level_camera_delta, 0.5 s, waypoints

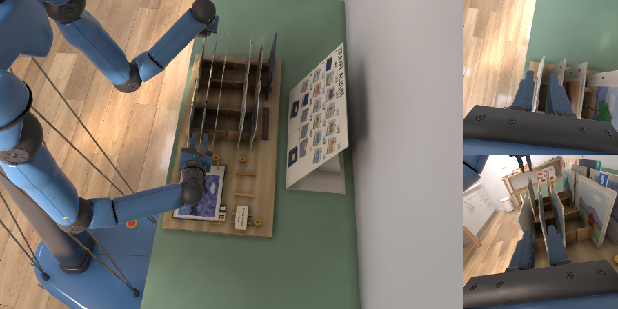R -98 1260 929, 7 17 98, 99 11 -9, 24. L -95 1198 1357, -5 83 55, 99 12 -9, 24. Base. Camera 1399, 0 82 57, 100 0 0

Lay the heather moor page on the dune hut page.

R505511555500500500500 L500500500 B500500500
